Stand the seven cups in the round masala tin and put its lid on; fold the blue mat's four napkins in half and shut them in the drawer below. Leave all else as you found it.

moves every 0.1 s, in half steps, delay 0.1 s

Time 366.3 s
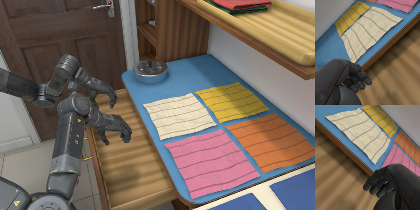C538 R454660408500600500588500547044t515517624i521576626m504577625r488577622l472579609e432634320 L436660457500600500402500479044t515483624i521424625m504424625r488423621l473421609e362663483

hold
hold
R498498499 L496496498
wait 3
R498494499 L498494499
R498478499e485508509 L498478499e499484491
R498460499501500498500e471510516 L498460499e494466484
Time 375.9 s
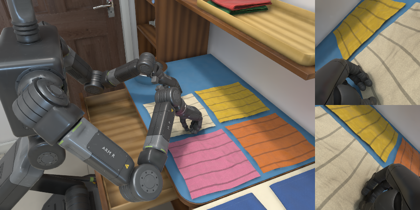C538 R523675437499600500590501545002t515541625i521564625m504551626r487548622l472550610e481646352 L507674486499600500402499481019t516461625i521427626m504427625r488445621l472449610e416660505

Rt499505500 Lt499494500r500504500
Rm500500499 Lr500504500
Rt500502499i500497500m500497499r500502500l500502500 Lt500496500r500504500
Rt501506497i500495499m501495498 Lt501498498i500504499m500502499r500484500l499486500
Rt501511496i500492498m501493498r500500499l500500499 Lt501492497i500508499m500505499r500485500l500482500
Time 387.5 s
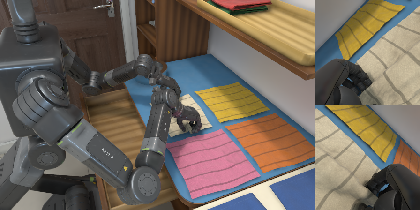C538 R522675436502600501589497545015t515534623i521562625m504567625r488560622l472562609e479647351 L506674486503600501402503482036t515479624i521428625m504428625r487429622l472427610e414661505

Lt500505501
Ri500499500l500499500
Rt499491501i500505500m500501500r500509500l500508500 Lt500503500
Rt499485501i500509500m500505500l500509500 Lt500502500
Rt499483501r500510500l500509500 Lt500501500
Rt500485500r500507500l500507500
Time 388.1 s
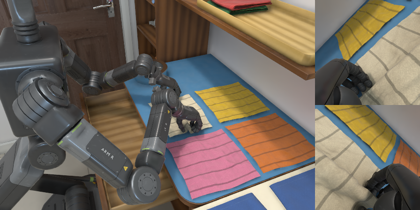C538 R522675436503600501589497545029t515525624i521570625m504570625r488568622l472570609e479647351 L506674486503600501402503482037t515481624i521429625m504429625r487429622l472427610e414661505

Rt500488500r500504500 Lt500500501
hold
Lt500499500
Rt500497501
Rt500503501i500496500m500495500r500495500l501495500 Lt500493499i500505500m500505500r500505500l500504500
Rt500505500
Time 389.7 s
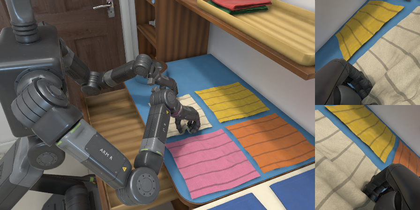C538 R521674436504600502589496545020t514520625i521556626m504554626r487555622l472556610e479648350 L505674485504600501402504482011t515472626i521446626m504446626r487447622l472445610e413661505

Ri500495500m500495500r500494500l500494499 Lt500488499i500507499m500506500r500506500l501506500
Ri500494500m500495500r500494500l500495499 Lt500488499m500506500
Ri500494499m500495500 Lt500487499i500504499
Rt501514498m500498499 Lt500486498
Rt503530492i499489495m500494496
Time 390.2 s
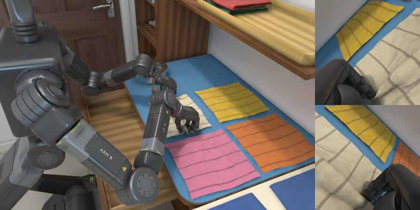C538 R521674436504600502589496545012t514520625i521548625m504547626r487547622l472549609e479648350 L505674485504600501402504482000t515467627i521452625m504452626r487453622l473451610e413661505

Rt505544484i498483491m501491494 Lt502476492i499508497m501505497
Rt505537483i498482491m501491495 Lt504462483i498516492m501509495
Rm502491495 Lt506453474i497523488m501512493
Rt504535483i497480489
Rt505536482
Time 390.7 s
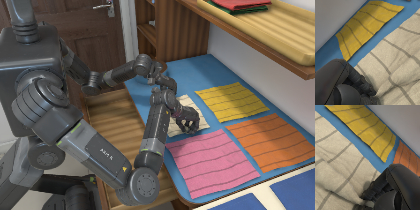C538 R521675436504600502589496545000t515534623i521546624m503545624r487547622l472549609e479648350 L505674485504600501402504482000t515464626i522451625m505453626r487453622l473451610e413661505

Rt505536483 Lt506455475
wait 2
Rt504536483
Rt504535483 Lt505456476
R500502500t503527489i498487494m501498498r499505501l499505502 L499506502t504466484i498514493m500504496r500494501l498495501
R498502499t500504498i500508501m500515502r499514501l498518502 L497506501t501491495i499493500m499485501r499484501l497483502
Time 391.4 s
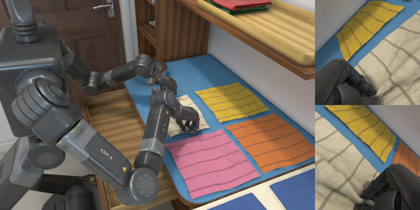C538 R521675436504600502589495545000t516536623i521548625m503545624r487548622l472550609e479648350 L505674485504600501402504482000t515464626i521451625m505452625r487452622l473450610e413661505

R494502498t499483501i500524501m500526502r498531502l499526501 L496506500t500515499i500477501m499475502r499475501l499472500
R493502497t500477501i501527500m501530501r500523500l501525499 L494506499t501523499i501472500m499472501r500477500
R493500497t500476501i500526499m502523499r502513499 L494504499t501529500i501477499m499478499r501487499l502487499
R491502496499500502500t500479501i500515499m502513500r502506498l502508499 L490504498t501525499i500487499m500482498r501491498l502493499
R488504497t500483500i500505500m500504500 L488504497t500521499i500496500m500493499l501496499
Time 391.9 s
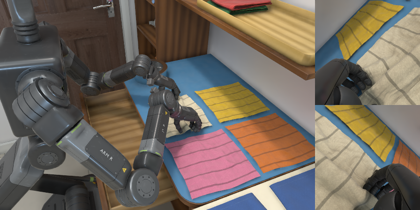C538 R520675436504600502589496545044t515519623i521578625m504579625r488575622l472580610e478648349 L504675485504600501402504482045t515481623i521422625m504420625r487425622l472422610e412662505

R488502497t500486500m500500501 L489504495t500517499i500500501m500501500
R486504496t500488500i500498500 L489504495t500502501m500501501r500501500l500501500
R486504496i500501500m500501500 L488504497t501483500i500507499m500503500l500502500
R486504496499500502500t500507501i500497500m500499500r500496500l500496500 L488504497499500502500t502469496i500514498m500506499
R488504497t501517499i500493499m500496499 L491504496t503461490i499518496m500509498
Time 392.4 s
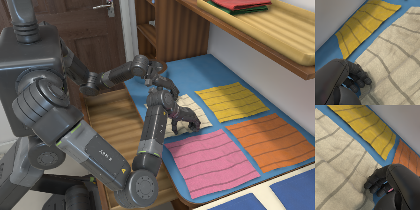C538 R518675435503600502590496544052t515513624i521579625m504580625r488578622l473580610e478648349 L502675484503600501402503482039t515478623i521427625m504421625r487424621l473422609e411662505

R490504498t502525496i500488498m500493498 L494504498t500507501i500494501m500500501r500498500l500497500
R493504497i500490499m500494499r500497500l500497500 L493502497l500497500
R493502497t501512498i500495500m500495500r500495500l500495500 L493500497i501486502l500498500
R492500499500500500500t500498502m500496501r500493500l500493500 L491504496t499515502i501491500m500497501r500499500
R490500498t499481504i500509501m500504501r500505500l500504500 L488504497t499514502i500498500
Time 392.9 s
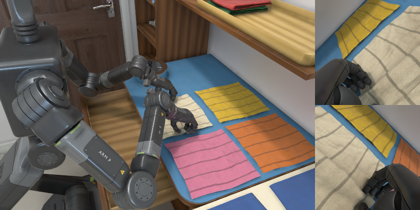C538 R516675434503600501590497544021t516534621i521567624m504573625r488570622l472573610e477649348 L501675484504600501402504482040t515476623i521421625m504421626r487422621l473419609e409663504

R488500497t499481503i500511501m500507501r500509500l500508500 L488504497499498502500t500515502i500501500m500500499
R488502497t499483502m500507500 L488506497t500515501m500501499
R490502498499500502500t499485501m500503500 L489506495499500502500t500515501
Rt500486501 Lt500515500
Rt500486501m500499500
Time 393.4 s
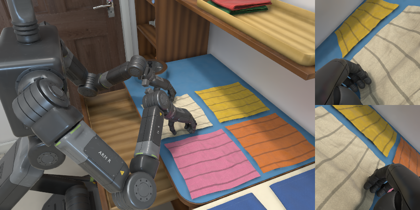C538 R514675434502600501590497544045t515519624i521578625m504580625r488579622l472581610e476649347 L499675483503600500402503481046t515483624i521422625m504422625r487422621l473419609e409663504

Rt500488501m500499500 Lt501513500
Rt500489500
Rt500490500
hold
hold
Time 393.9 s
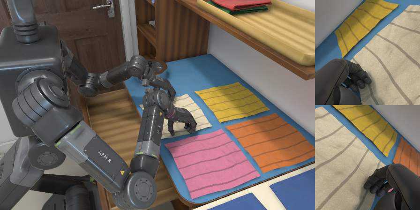C538 R514675434502600501590498544051t515513624i521578625m504579625r488579622l472581610e476649348 L499675483503600500402503481050t515486624i521422625m504422625r487422621l473419609e409663504

R494502499t500494500
R494500499 L494502499t501509501
R494496499t501495501 L494500499
R496494500500498500500t501497501 L496496498t501507500
R501492503t500501501 L498494499500502500500t500504500
R506492502t500506500 L502494501t500501500
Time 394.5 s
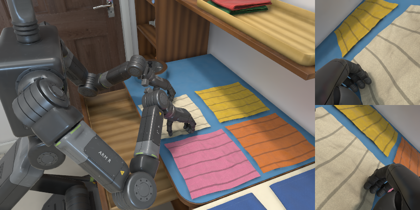C538 R514674434502600501589498545055t515508625i521578625m504579625r488579622l472581610e477649348 L498674483502600500402502482057t516494625i521422625m504422625r487422621l473419609e409663504

R507494503t500507499 L507496503500500500500t500493500
R507496503 L509496504t499492500
R506498502 L506496502t499493499
R504498502 L504498502
Lt500498500
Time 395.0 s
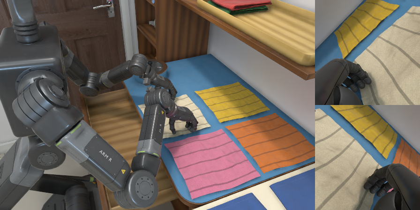C538 R516673434502600501589498545048t516515624i521578625m504579625r488579622l472581610e477648348 L500674484502600500402502482049t515486624i521422625m504422625r487422621l473419609e410662504

Lt500499500
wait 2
R498500499
L498500499
R498502499 L496502498
R498504499 L496502498
R498504499 L496502500
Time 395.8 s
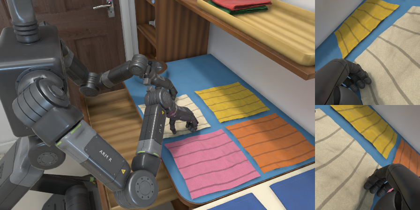C538 R516674434502600501589498545048t516515624i521578625m504579625r488579622l472581610e477649348 L500674484502600500402502482048t515485624i521422625m504422625r487422621l473419609e410662504

R498504499 L496502500
hold
R498502499 L496502498
hold
Rt499500501 Lt500502500
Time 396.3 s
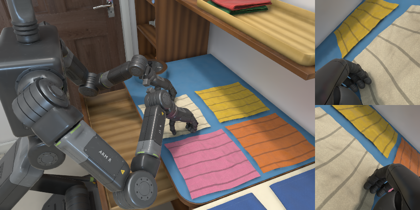C538 R516675434502600501589498545048t515515624i521578625m504579625r488579622l472581610e477649348 L500675483502600500402502482047t515483624i521422625m504422625r487422621l473419609e410663504

hold
Lt500503501
Rt499502500i500497500m500497500r500497500l500499500 Lt500499501i500503500m500502501r500503500l500502500
R502504501t500505500i500495500m500495500r500495500l500497500 L502502501t500496500i500505500m500504500r500505500l500504500
R504504502m500495500r500495500 L504502502i500505500m500505500l500504500
R506504502i500496500m500495500r500494500l500497500 L506502502501500498500t500495500i500505500m500505500r500505500l500504500
R506504502t500501499i500496500m500495500r500494500l500497500 L507502503i500505500m500505500r500505500l500504500
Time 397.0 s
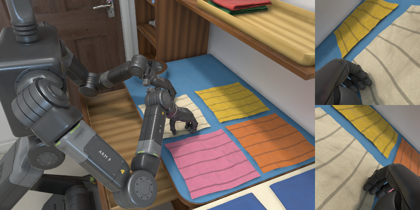C538 R516675435501600501589498545043t515515625i521574625m504574625r488574622l472578610e477649349 L500675483502600500402502482042t515483624i521426625m504426625r487426621l473423609e410662504

R508504501i500496500m500495500r500494500l500497500 L507502503i500505500m500505500r500505500l500504500
R510504502i500496500m500495500r500494500l500496500 L507502503t500499500i500505500m500505500r500505500l500504500
R510502502t500502500i500496500m500495500r500494500l500496500 L507502503i500505500m500505500r500505500l500505500
R508502501t500503500i500496500m500495500r500494500l500496500 L507502503i500505500m500505500r500505500l500505500
R507502503502502496500i500496500m500495500r500494500l500496500 L507502503501500498500i500506500m500505500r500505500l500505500
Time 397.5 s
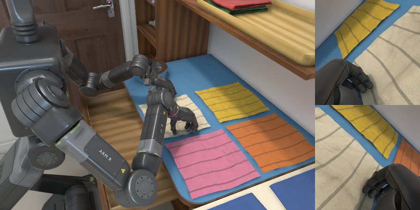C538 R517675435501600501589499545041t516511624i521567625m504566625r488565622l472572610e478648349 L501674484502600501402502482036t515485625i521434626m504433625r487434621l473430609e411662504

R507502503i500496500m500495500r500494500l500495500 L507502503i500506500m500505500r500505500l500505500
R506502501i500496500m500495500r500494500l500494500 L507502503i500506500m500505500r500505500l500505500
R508502501i500496500m500495500r500494500l501494500 L507504503i500506500m500505500r500505500l500505500
R508502501t500504500i500496500m500495500r500494499l501494500 L507504503501500498500i500506500m500505500r500505500l500505500
R507502503i500496500m500495500r500494499l500494500 L507502505i500506500m500505500r500505500l500506500
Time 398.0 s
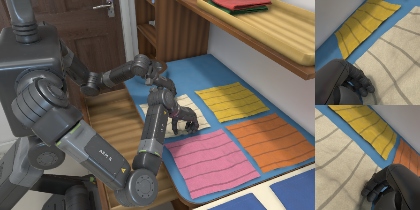C538 R519675436502600501590497544035t515510624i521561625m504558626r488556622l472564610e478648350 L503674484503600501402503482031t515488625i521443626m504441625r487442621l472437609e412662504

R507502503i500495500m500495500r500494500l500494500 L507502505i500506500m500505500r500505500l500506500
R508502501i500495500m500495500l500494500 L507504503i500507499m500505500r500505500l500506500
R508502501501500498500i500495500m500494500r500496500l500494499 L507504503i500506498m500505499r500505500l500506500
R508502501i500495500m500494500l500494499 L507502503499500497500m500506500r500505500l500506500
R507502503i500495500l500494500 L507502505m500505500r500505500l500506500
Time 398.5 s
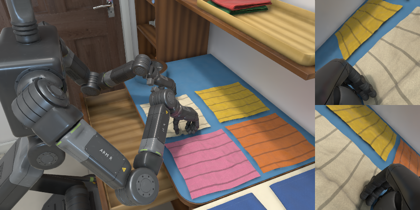C538 R520675436503600502590497544028t516509624i521554625m504550626r488548622l472555609e478648350 L504674485503600501402503482022t515489625i521454624m504449625r487449622l472447610e413662504

R507502503i500495500l500495500 L507504505501500498500t501483498i500501499m500501499
Ri500495499 Lt502466493i499507497m501504497
Rt500519499i500495498m500497499 L504502502t504454486i498513493m501507495
Rt502535494i499489495m500494497 L502502501t504460483i498512492m501510495
Rt504548486i498483491m501490494 Li497514492
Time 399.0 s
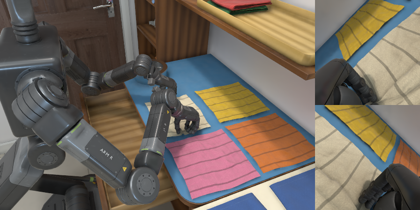C538 R521675436502600502590497544016t515515625i521545624m504546625r488547622l472549609e479648351 L505675485504600501402504482000t516472624i521459622m505456622r487453622l472452610e413661504

Rt504541484i498485491 Lt504463483m501507497
Lt504463483m501506498
Rt503533485 Lt504462483
Lm501504498
Rt503532485
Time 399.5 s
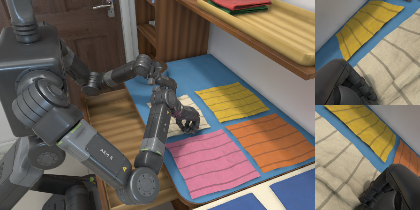C538 R522675436503600502590496544000t516533623i521544623m504542623r488547622l472549609e479648351 L506674485504600501402504482000t516469624i521456623m504459622r487453622l472452610e413661504

Lt504462482
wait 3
R498502499t503528488i498486493m501498498r499503501l500502501 L497502501t503466485i498513493m500501498r500497501l499497500
R494502498t501510497i500505501m500512502r499512502l498512502 L496502500t501485495i500492502m499485503r500489501l498486502
R493502497t499489501i500526502m499529503r498530502l499525501 L494502499t500508500i501473503m498469504r499474501l499474501
R493502497t499480502i500530502m499533503r499531501l500526500 L492502499t500521502i500472502m500471503r500474500l501473500
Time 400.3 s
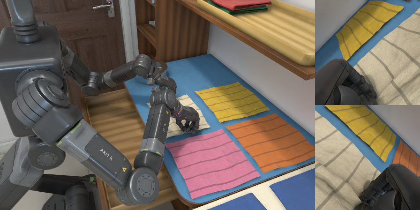C538 R521675436503600502590497544001t516536622i521551625m505553624r486560624l470561611e478648350 L505675485504600501402504482000t516461621i521448625m503445625r487442623l470438611e412662504

R493500497t499475503i499528500m500523501r501519498 L490500498t499528503i499474500m501480500r501479499
R490500498t499483501i499524498m500518499r502507498l501510499 L491500496t499515501i499477497m502483499r501489499l502491499
R488502497t499486500i500508499m500507499l501506499 L491502496t500510500i500490498m501492499l501495499
R489502495t500489500i501501500m500503500 L489502495t500508500i500498500
R489502495t500490500i501496501 L486502496t500508500m500501500
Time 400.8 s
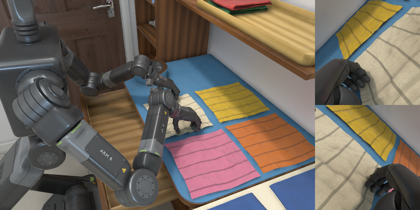C538 R519675436503600502590496544052t515515624i521582625m504581625r488580622l472582610e478649349 L503675484504600501402504482050t515483624i521417624m504420625r488421622l473418610e411662504

R487502494m500499500 L486502496t500508501i500503501
R487502494m500499500 L489502495
R489502495 L489502495t500507501
R489502495t500495501 L489502495499500502500
R488502497t500496501 L488502497t501507500
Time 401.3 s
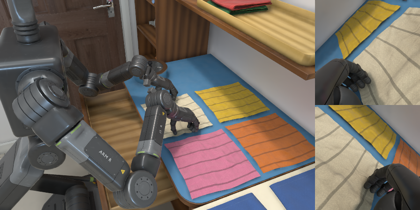C538 R517675435503600502590496544052t515512624i521579625m504580625r488580622l472582609e477649349 L501674484504600501402504482050t515485624i521420625m504421625r488420622l473418609e410663504

R488502497497500501500 L489502495
R488504497t500496500 L489502495
R488504497t501495500e499496491 L487502494
R487502494e499498491 L488502497t501503501
R487502494 L489502495
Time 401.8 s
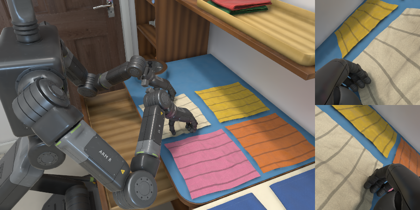C538 R515675434503600501590497544051t515514624i521579625m504580625r488580622l472582609e477649348 L499674483503600501402503482052t515487624i521420625m504421625r488420622l473418609e408663504

L491502496
R494502499
hold
Rt501496501
Lt501505500
hold
R496500500 L496500498
R496496500 L496496498499500502500
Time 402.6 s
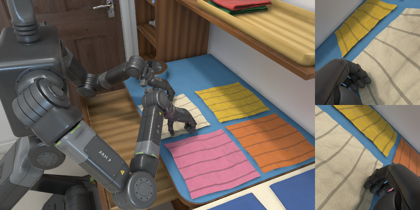C538 R514674434502600501590498544051t515514625i521579625m504580625r488580622l472582609e477649348 L498674482503600501402503482051t515486625i521420625m504421625r488420622l473418609e408663504

R497492501 L500490500
R500486500499500502500t500498500 L502486501t500501500
R502488501t499502499 L504490502500500500500t499497500
R504494502t499504499 L506494502t499496500
R506498502 L506496502
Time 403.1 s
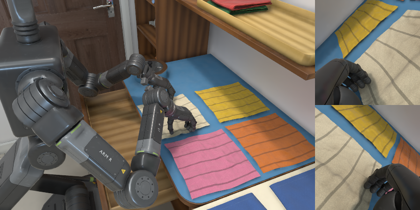C538 R514673434501600500590499544052t515512625i521579625m504580625r488580622l472582609e478648349 L498673483502600500402502482052t515488625i521420625m504421625r488420622l473418609e410663504

R506496502 L506498502
R506498502 L506498502
hold
L500498500
hold
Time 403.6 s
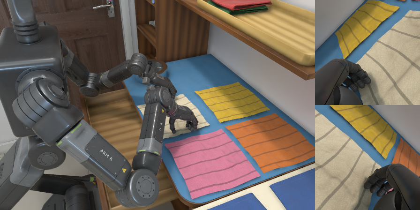C538 R516673434501600500590499544051t515514624i521579625m504580625r488580622l472582609e478648349 L500672483502600500402502482051t515486625i521420625m504421625r488420622l473418609e411662504

hold
Rt500494500i500506500m500506500r500506500l501506500 Lt500506500i500494500m500494501r500494500l500494500
R500498500t500489500i500511500m500511500r500511500l501507500 L500498500t500511500i500489500m500489501r500489500l500492500
Rt500490500l501506499 Lm500490500
Rl500504499 Ll500496499
Rl500503499
hold
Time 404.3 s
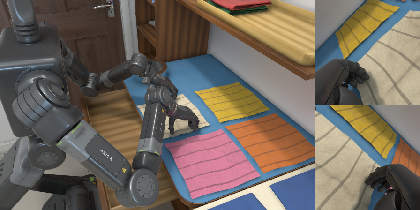C538 R516673434501600500590499544072t515503624i521590625m504590625r488590622l473590609e478648349 L500672483502600500402502482072t515497625i521410625m504410625r487410622l472409609e411662504

hold
hold
hold
R500498500
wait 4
R497500501500498500500 L497500501
R498500504 L497502503
R498502504500496500500 L495502502500498500500
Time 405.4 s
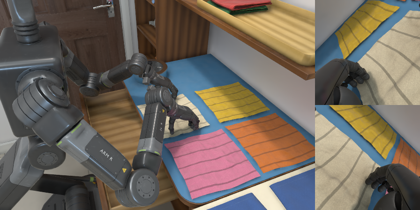C538 R516673435501600500589499545072t515503624i521590625m504590625r488590622l473592608e478648349 L500673483502600500402502482073t515497625i521410625m504410625r487410622l472408608e410663504

R498502504 L495502502
R499504502501496498500 L495504502500498500500
R500504504503496499500 L495504502500496500500
R500504504502496501500 L493502501
R498502504500496500500 L493502501
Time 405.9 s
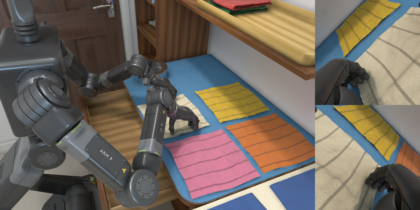C538 R516674436502600501588498548072t515503624i521590625m504590625r488590622l473592608e478648349 L499674484502600500402502479073t515497625i521410625m504410625r487410622l472408608e409663504

R498502504 L495504502502498501500
R498502504500498500500 L497502503
L497502501t500501500r500501500l500501500
Lt500495500i500503500m500502500r500505500l500505501
Lt500490500i500506500m500503500
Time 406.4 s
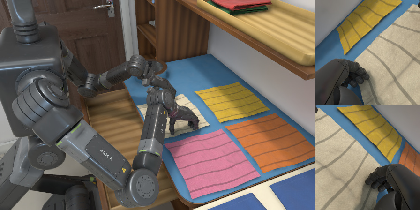C538 R516675437501600501587498550073t514503624i521590625m504590625r488590622l473592608e478648349 L498675484501600501402502478072t516497625i521410625m504410625r487410622l472409609e409663504

Lt500488500i500507500m500504500r500504500
Rt501501500 Lt500490500m500504500r500503500l500503500
Lt500493500r500504500l500504500
Lt500495500m500503500r500505500l500504500
Rt501504500i500497500m500497500r500498500l500497501 Lt500493500i500503500m500503500r500504500l500503500
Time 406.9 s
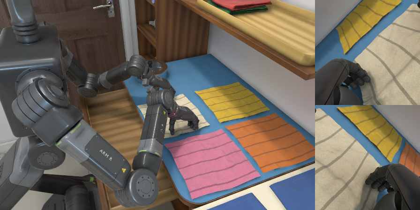C538 R516675437501600501587498550072t514503624i521590625m504590625r488590622l473592608e478648349 L498675484501600501402501478062t515492625i521417625m504415625r488417622l472416609e409663504

R504500502t501506500i500495500m500495500r500496500l500495501 L504502502t501480498i500509499m500506499
R506500502i500495500m500495500 L506502502t502465493i500516498m500509498r500502500l500502500
R507500505501500498500t500507500i500495500m500495500r500496500l500495500 L507502503t503459489i500520497m500512498r500504500l500504500
R507500503t500507500i500495500m500495500r500496500l500495500 L507500503t503467488i500520496m500515498r500509500l500509500
R507500503i500495500m500495500r500496500l500495500 L507498503t502481492i500516496m500515498r500512500l500512500
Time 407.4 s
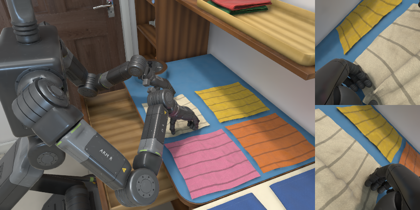C538 R517675437501600501587498550064t514505624i521584625m504584625r488586622l473585609e478648350 L499675485501600501402501478011t518457618i521436623m504427623r488422622l472421609e409663504

R507500503i500495500m500495500r500495500l500495500 L506498502t501490497i500512497m500513499r500513500l500512500
R509500504t500507501i500495500m500495500r500495500l500496500 L506498502t501490497i499514496m500509499r500510500l500510500
R510500502i500495500m500495500r500495500l500495500 L506498502t501489495i499515495m500507499r500508499l500507500
R508500501t500502500i500495500m500495500r500495500l500495500 L507498503t501487494i499517494m500506499r500506499l500506500
R507500503t500501500i500495500m500495500r500494500l500495500 L507498503t501486493i499519493m500505499r500505500l500505500
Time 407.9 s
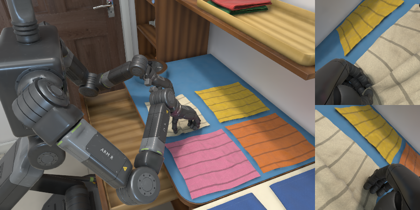C538 R519675438501600501587498550054t515507625i521576625m504577625r488578622l473577609e479648351 L501675485501600501402502478000t518450617i521439624m504444622r488439622l472437609e410663504

R507500503i500495500m500495500r500494500l500495500 L507498503r500504500l500504500
R507500503502500496500i500495500m500495500r500494499l500495500 L506500502499500497500t501484492i499521492m501505499r500504500l500504500
R507500503t500502500i500495500m500495500r500494499l500495500 L505500504
R507500503i500495500m500495500r500494500l500495500 L505500504t502483491i500521492r500502500l500502500
R507500503t500503500i500495500m500495500l500495500 L507500503t502482490i499522491m500506498r500502500l500502500
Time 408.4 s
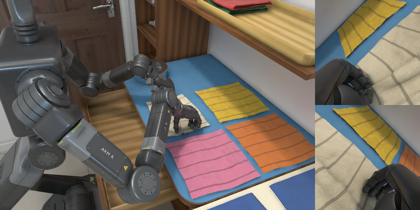C538 R521675439502600501587497550050t515504624i521568625m504569625r488569621l472570609e480648352 L502675486503600500402503478000t518450618i520439625m505447622r488445621l472443609e411662504

R507500503i500495500m500495500r500496500l500495500 L507500503i499523491r500502500l500502500
R508500501i500495500m500495500r500495500l500495500 L507500503r500502500
R508500501i500495500m500495500r500495500l500495500 L506500502t503481490r500502500l500502500
R507500503i500495500m500495500r500495500l500495500 L506500502i502524491m501505498
R509500504i500494500m500495500r500495500l500495500 L508500501t502480489
